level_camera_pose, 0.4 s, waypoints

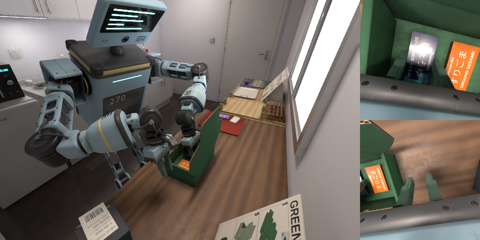R -47 449 424, 23 96 -13, -50 0 -86, 26. L 85 566 638, 29 94 -16, -51 1 -86, 51. Base. Camera 586, 0 49 87, 100 0 0
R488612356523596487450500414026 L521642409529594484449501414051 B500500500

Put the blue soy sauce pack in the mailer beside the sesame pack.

L521642410529594484449501414063
